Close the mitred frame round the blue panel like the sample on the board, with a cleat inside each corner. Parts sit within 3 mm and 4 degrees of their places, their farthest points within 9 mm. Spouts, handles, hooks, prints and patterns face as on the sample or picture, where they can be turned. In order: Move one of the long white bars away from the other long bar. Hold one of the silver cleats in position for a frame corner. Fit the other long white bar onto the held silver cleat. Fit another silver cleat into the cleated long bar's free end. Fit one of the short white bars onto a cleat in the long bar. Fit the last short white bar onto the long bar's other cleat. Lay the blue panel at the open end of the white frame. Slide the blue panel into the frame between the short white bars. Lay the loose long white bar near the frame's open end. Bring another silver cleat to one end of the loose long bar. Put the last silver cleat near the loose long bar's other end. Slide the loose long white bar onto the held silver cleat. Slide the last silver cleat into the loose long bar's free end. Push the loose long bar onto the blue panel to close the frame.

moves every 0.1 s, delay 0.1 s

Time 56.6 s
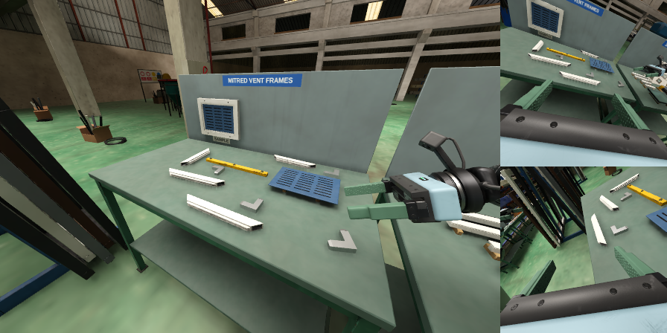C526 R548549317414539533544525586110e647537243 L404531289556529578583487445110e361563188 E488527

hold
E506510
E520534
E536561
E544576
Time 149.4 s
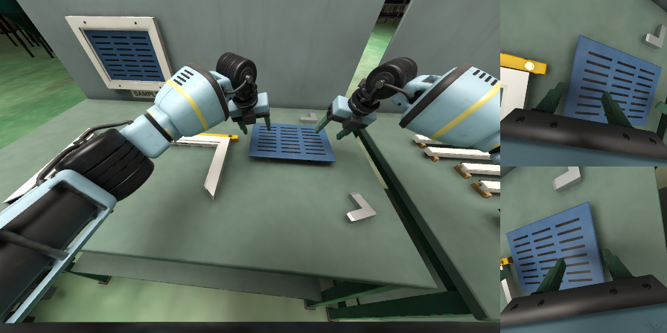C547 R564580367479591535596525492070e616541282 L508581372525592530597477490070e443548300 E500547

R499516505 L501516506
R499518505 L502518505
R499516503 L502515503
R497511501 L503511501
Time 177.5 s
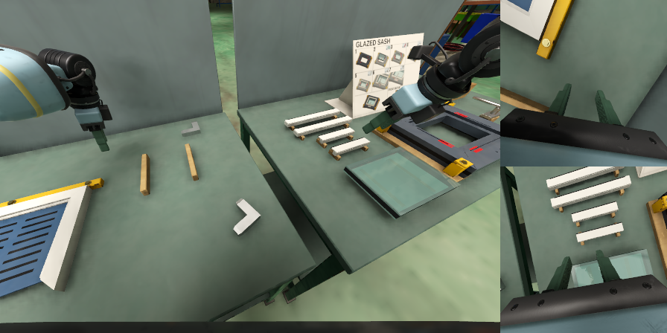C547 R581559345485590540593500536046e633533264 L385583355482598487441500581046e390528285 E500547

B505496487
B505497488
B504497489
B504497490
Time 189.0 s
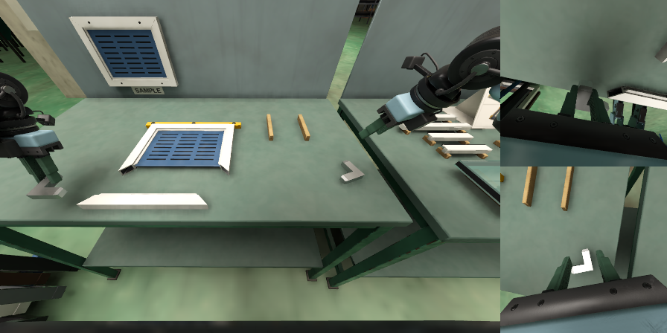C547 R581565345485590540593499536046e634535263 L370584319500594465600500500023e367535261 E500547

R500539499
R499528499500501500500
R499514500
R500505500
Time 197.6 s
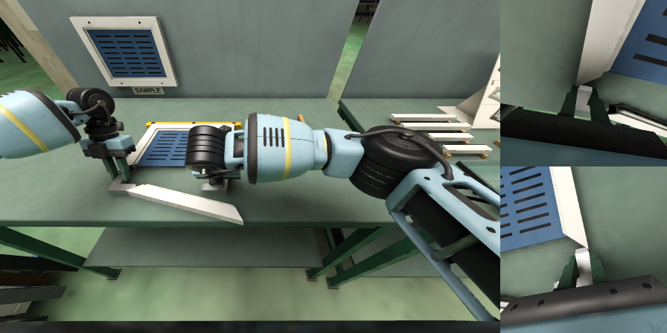C547 R481596333499590544600501499023e558546300 L404597331499594465600500499023e380540277 E500547

R501496496
R503491492
R509484492
R517480495e518487501
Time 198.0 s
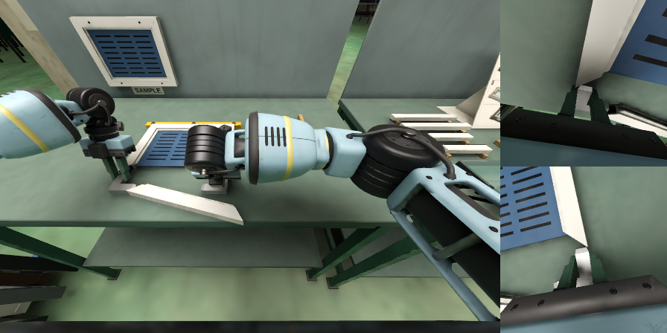C547 R481594331499590544600501500023e558546301 L404597332499594465600500499023e380540277 E500547

R533486497499500500500e531489501
R548496498
R555502499
R555501499499500500500
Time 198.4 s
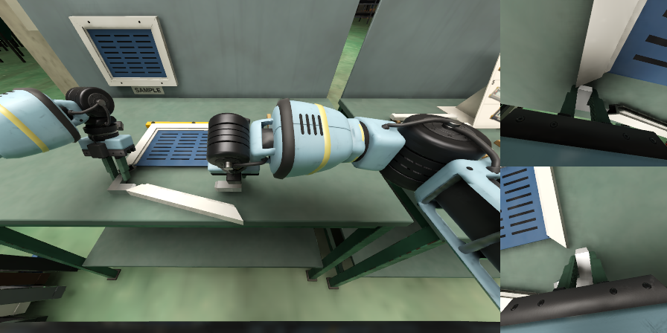C547 R498589329499590544600501500023e578542300 L404597331499594465600500499023e380540277 E500547

R550503498
R543504499499500499500
R527509500
R512515500
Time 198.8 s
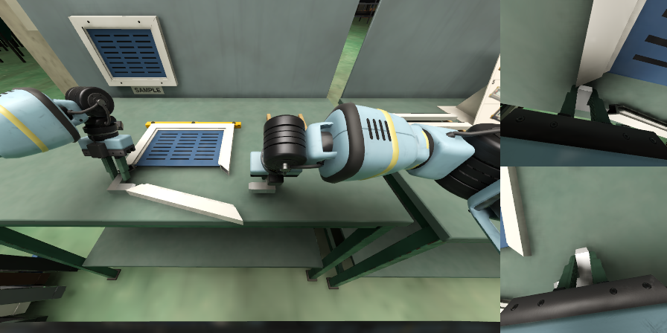C547 R516590329500590543600501500023e593543295 L404597331499594465600501499023e380540277 E500547

R503516500
R501513500500500500516e501503499
R500506500
hold
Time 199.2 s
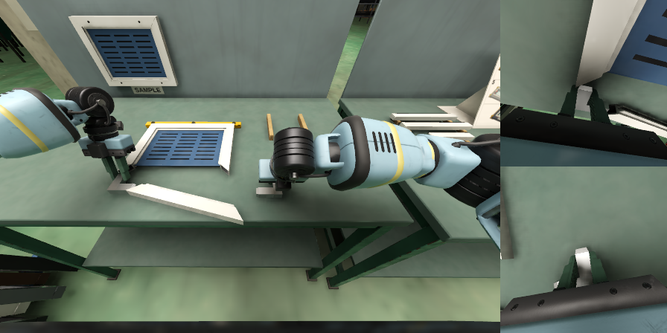C547 R520596329500590543600500500025e596546294 L404597331499594465600500499023e380540277 E500547

hold
hold
hold
R500488500
R498475499500499500500
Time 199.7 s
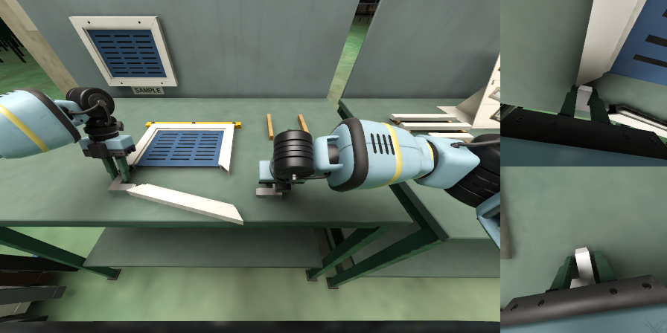C547 R520596329500590543600500500039e596545294 L404597332499594465600500499023e380540277 E500547

R490470497500493500500
R481474493501486500525
R470484489501479500500
R462494486501474500500
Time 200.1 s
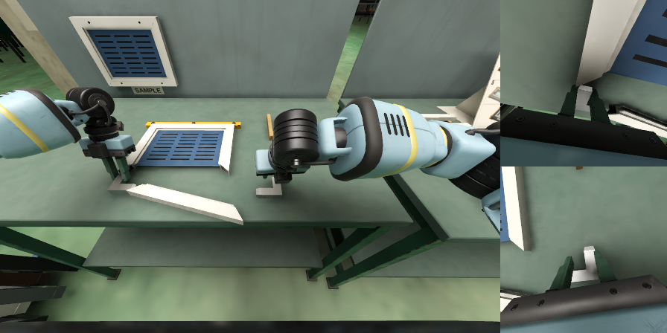C547 R515586328495590543599500510042e595541295 L404597332499594465600500499023e380540277 E500547

R459498486502472501500e485498505
R459499486502471501500
R459499486502471501500
R459500485501471501500
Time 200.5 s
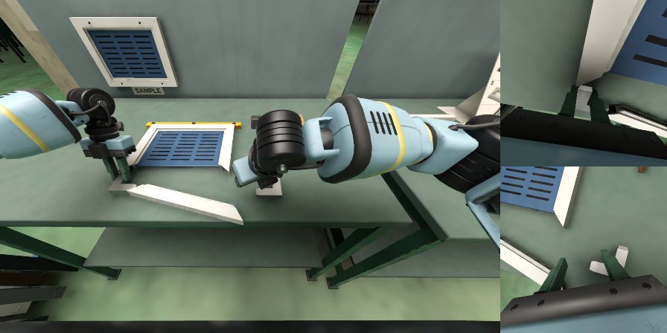C547 R498584322478589540587500550064e588540298 L404598332499594465600500499023e380540277 E500547

R459499485501471502500
R460498486501472502500
R461498486501472502500
R462499487501474502500
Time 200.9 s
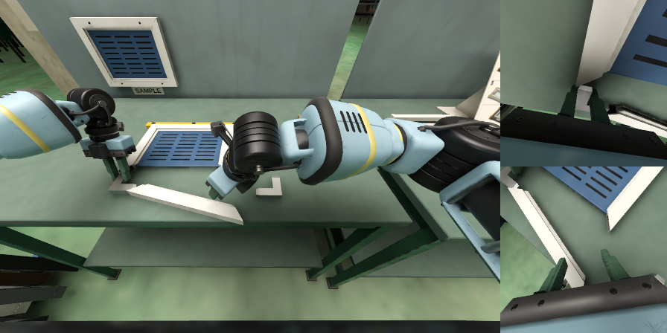C547 R481584315461588528558500582064e579542300 L404598332499594465600500499023e380540277 E500547

R469499489500478502500
R478499492500484501500
R489500496500492501500e492498501
hold
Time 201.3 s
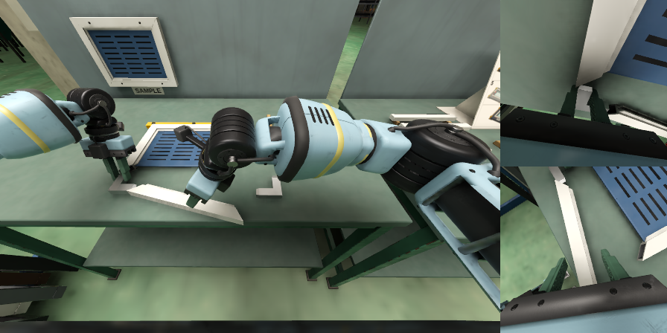C547 R467583310452587514528500596064e570544301 L404598332499594465600500499023e380540277 E500547

R500500500
hold
R500501500 L500500500500501500500
R499511498500499500500
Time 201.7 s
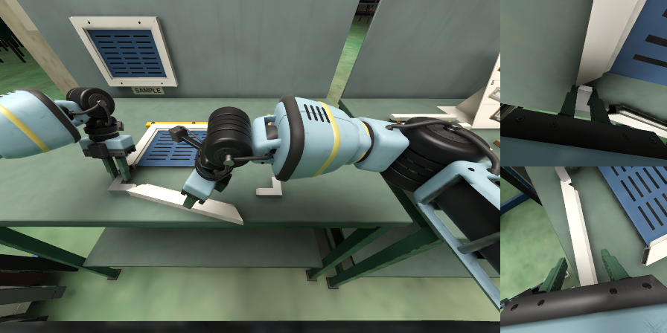C547 R466583310451586513526500596064e570543301 L404597332499594465600500499023e380540277 E500547

R499520497
R499524498
R499522499
R500518499
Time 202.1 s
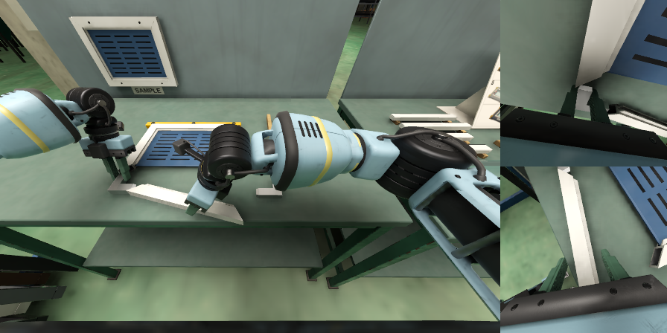C547 R466591309451586513526500597064e570547300 L404597332499594465600500498023e380540277 E500547

R500512500
R500507500
hold
R500500500
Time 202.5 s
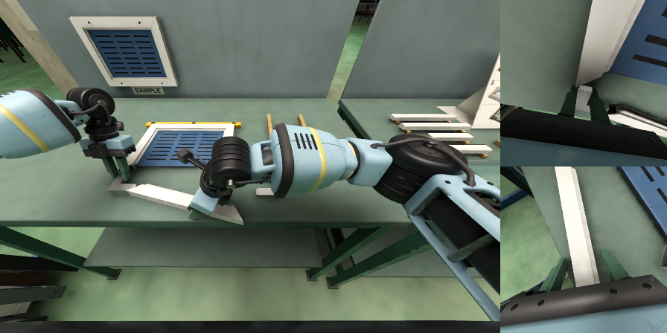C547 R466596309451586513526500597064e570550300 L404597332499594465600500498023e380540277 E500547

R500500500501500500464
hold
R500500500500500500500
hold
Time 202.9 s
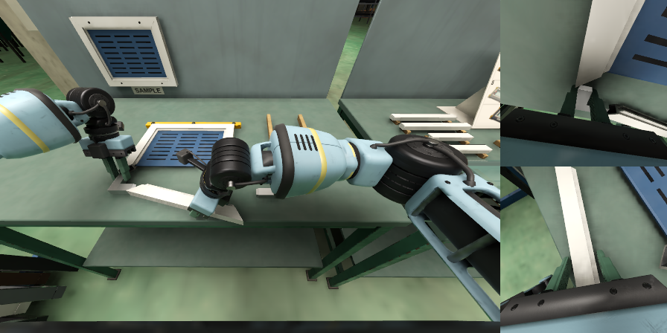C547 R466596309451586513526500597042e570550300 L404597332499594465600500498023e380540277 E500547

hold
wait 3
R502500505500496500500 L500500498
R503500510499493500500 L500500496
R503500511499491500500 L500500496
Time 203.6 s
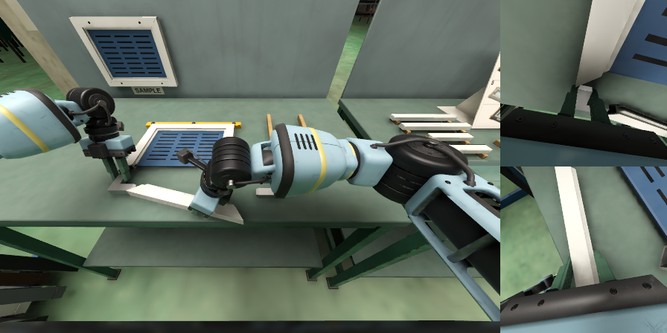C547 R466596310451586512523500597038e570550300 L404597331499594465600500498023e380540277 E500547

R503500512500491500500 L500500495499500501500
R502500512500491500500 L500500495
R502500512500491500500 L500500495
R501500511500492500500 L499500496
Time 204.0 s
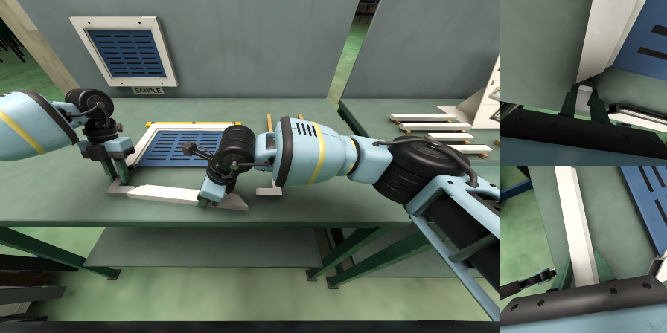C547 R467596315450586504509501600038e571551300 L404597329499593464600501499023e378540276 E500547

R501499509501493500500 L499500497
R501499506
R500499502500499500500 L499500499
R500499500
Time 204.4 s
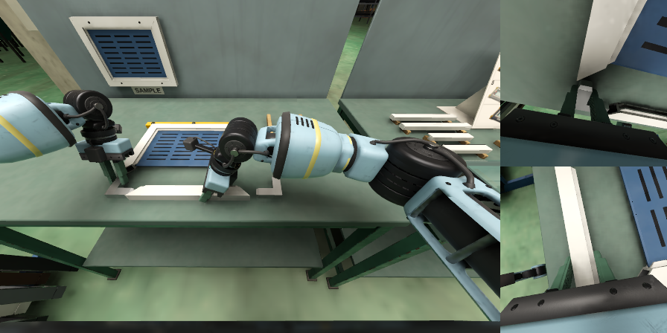C547 R467596319449586500500500600038e570552300 L404597328498593464600501499023e377540275 E500547

hold
R499500500
R493499500 L503499500
R487499500 L505499500500499499500
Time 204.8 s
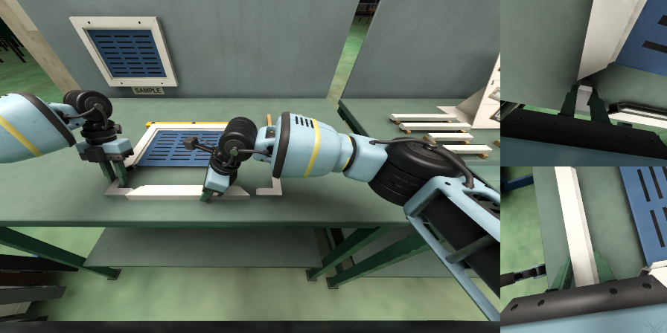C547 R467596319449586499499500600038e570552300 L404597328498593464600501499023e377540275 E500547

R482499499501500501500 L508500500500498499500
R478498499 L510500500500497498500
R477498498 L511500500500497498500
R478498499500501503500 L511500501
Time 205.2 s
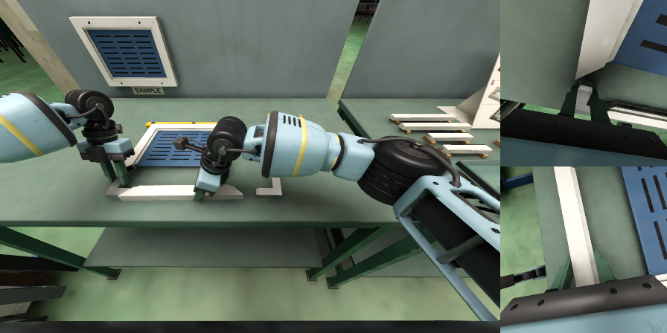C547 R462596319451587499498500600038e564551300 L404597328498593464600502499023e378540275 E500547

R478498498 L510500501
R479497498 L510500501
R481497498500500503500 L510500501
R482496498500499504500 L510500501
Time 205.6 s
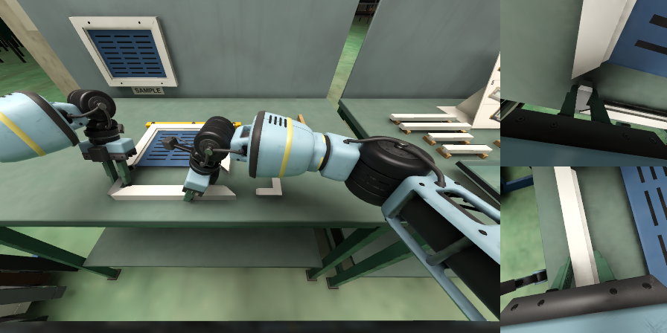C547 R456596319450587499500500600038e558551300 L406597328498593464600502500023e378540276 E500547

hold
R490496497501499504500
hold
hold
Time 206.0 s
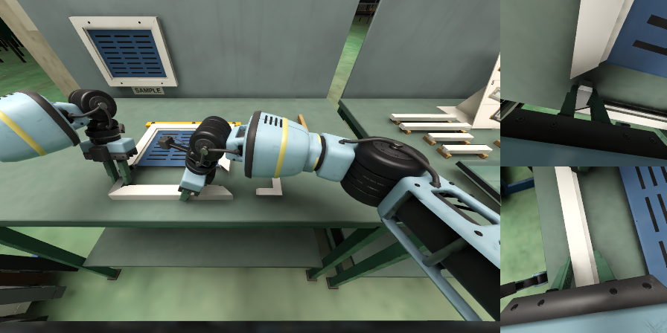C547 R454595319449586500500500600038e556551300 L406597328498593464600502500023e378540276 E500547

R496499499500500502500 L504500499500500498500
R499500500500500501516 L500501499500501499500
R500501500 L500501499
hold
R500501500500500500500
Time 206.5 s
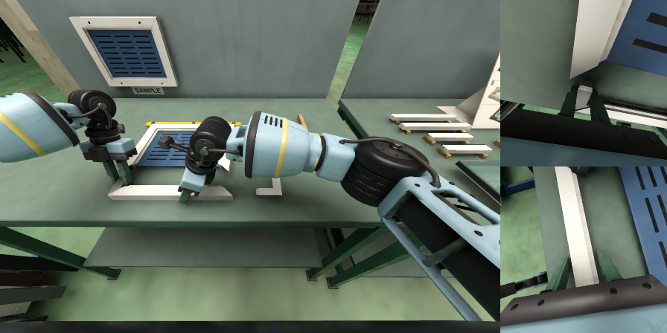C547 R454595319449586500500500600054e556551300 L406597328498593464600501499023e378540276 E500547

hold
hold
hold
R500489500
R501477500500501500500e502484502
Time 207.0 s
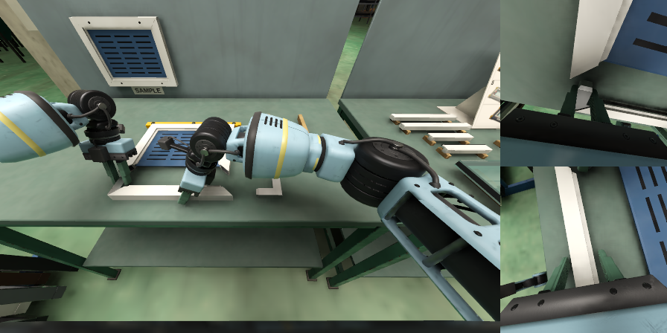C547 R454596319449586500500500600054e556551300 L406597328498593464600501499023e378540276 E500547

R506471501500505500500
R514473503500509499500
R525482504500516499500
R534493505500523499492
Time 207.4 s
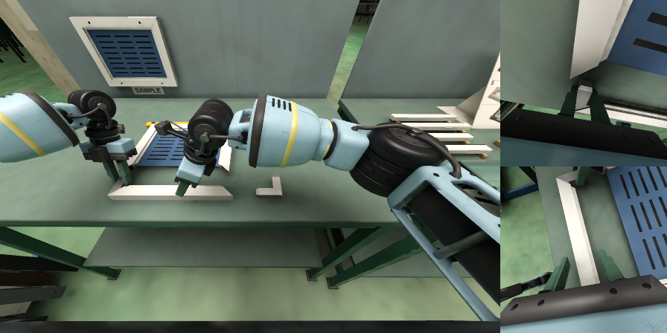C547 R458584320450586505510500600054e563543301 L406597328498593464600501499023e378540276 E500547

R539499506500527499500
R539500506499527498500
R538500506499526498500
R538500506499526498500
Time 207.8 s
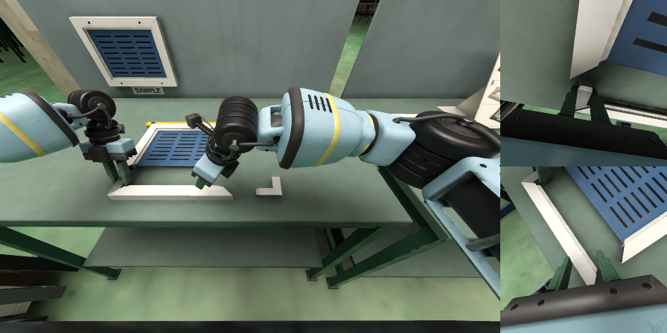C547 R472583322456587521543500590046e573540300 L406597328499593464600501499023e378540276 E500547

R538499506499527499500
R538500506498527499500e519493496
R539500506498527499500e519492495 Le500497500
R539499505499527499500
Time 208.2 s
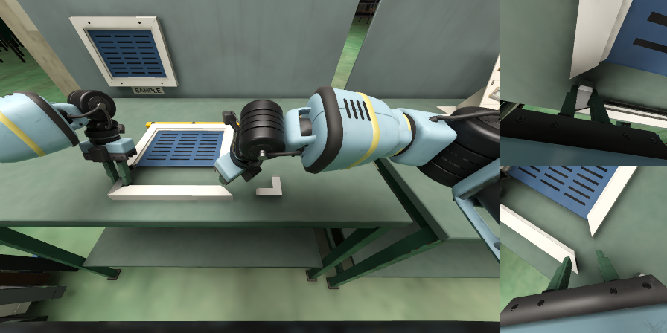C547 R489583324469588535575500566046e583537299 L406597328499593464600501499023e378540276 E500547

R538499505499526499500
R538501506498526499500
R537500506498526499500
R534500505498524499500
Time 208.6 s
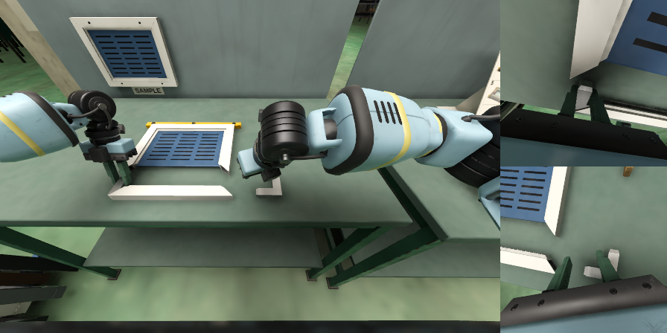C547 R506583327485589542595501532046e591536296 L406597328499593464600501499023e378540276 E500547

R528499504499520499500
R521500504499515500500e507497497
R511500502499508500500e505496498
hold
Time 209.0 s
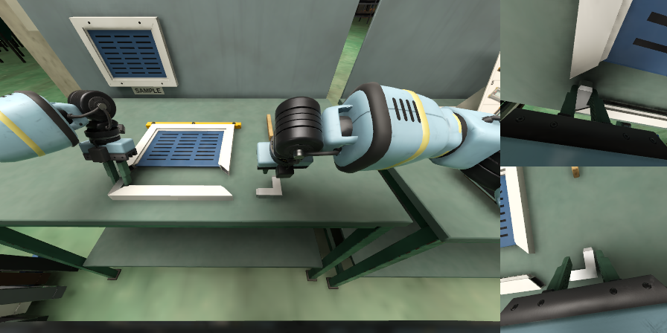C547 R519583329499591543600501500046e596535294 L406597328499593464600501499023e378539276 E500547

hold
hold
R501512500
R501523501
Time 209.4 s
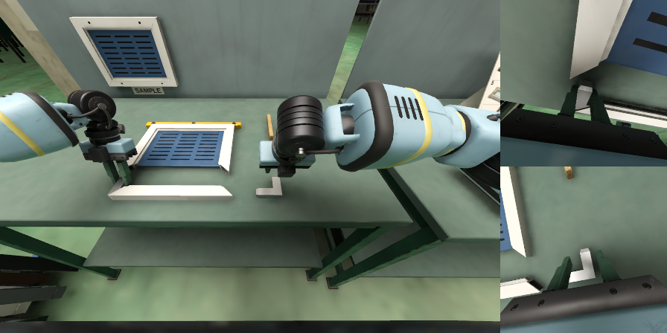C547 R519583329500591542600501500046e596535294 L406597328499593464600501499023e378540276 E500547

R501526501
R500523500
R500519499
R500514500
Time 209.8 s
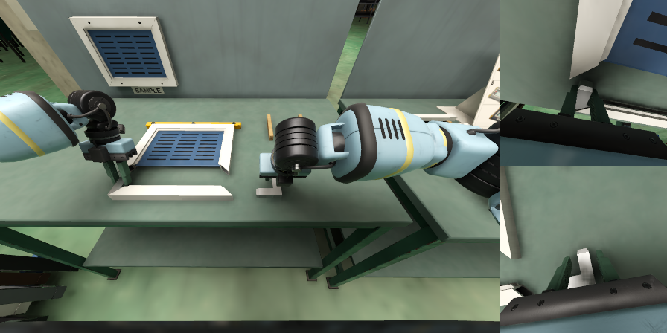C547 R520593329500591542600500500046e596541294 L406597328499593464600501499023e378540276 E500547

R500507500
R500502500
hold
R500500500500500500467
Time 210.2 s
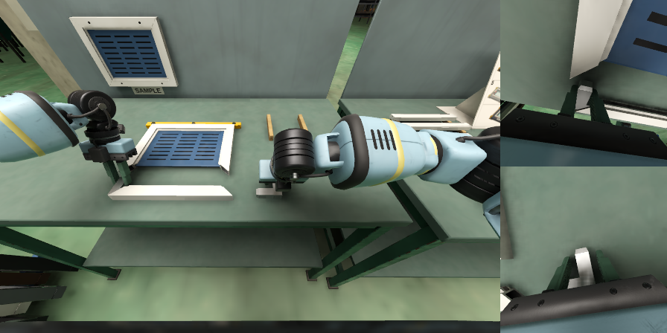C547 R520596329500591542600500500046e596543294 L406597328498593464600501499023e378540276 E500547

hold
hold
hold
hold
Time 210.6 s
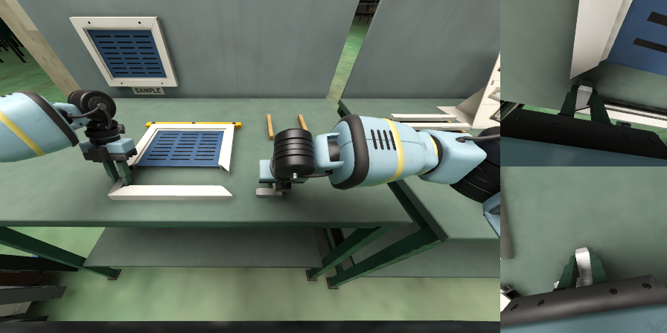C547 R520596329500591542600500500023e596543294 L406597328498593464600501499023e378540276 E500547

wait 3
R492497500
R484495499
R478496498
R475498498e477496508
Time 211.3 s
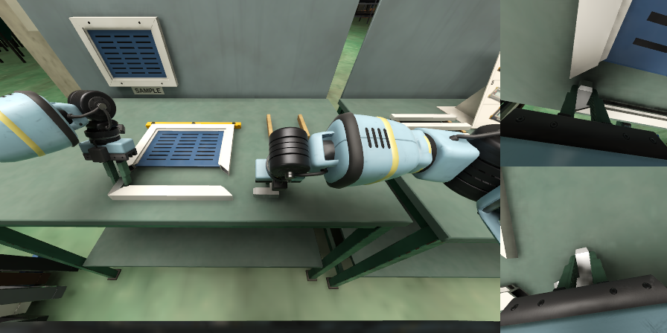C547 R516595329500591542600500500023e593542296 L406597328498593464600501499023e378540276 E500547

R479499498
R484500499500499500500
R488501500
R489501500
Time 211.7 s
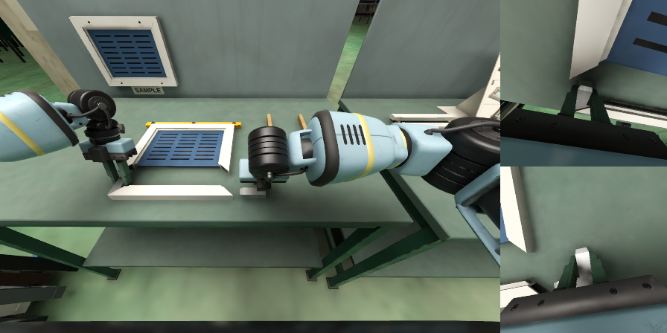C547 R508595328500591542600500500023e585541298 L406597328498593464600501499023e378539276 E500547

hold
R498500499
hold
hold
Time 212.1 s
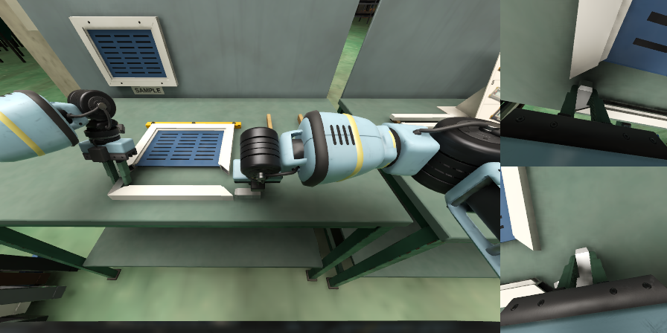C547 R505595328500591542600500500023e582542299 L406597328498593464600501499023e378539276 E500547

R496500500
R493500500
R492500500
R492500501
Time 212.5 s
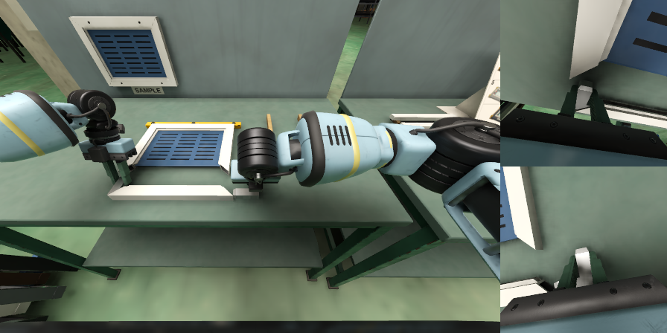C547 R503595328499591542600500501023e580542299 L406597328498593464600501499023e378539276 E500547

R491499500
R490499500
R489500500
R488500500
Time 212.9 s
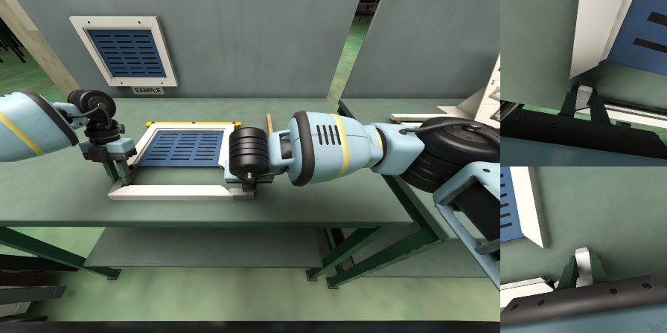C547 R499595328500591542600500501023e576542300 L406597328498593464600501499023e378539276 E500547

R488500500
R488500500
R493500500
hold
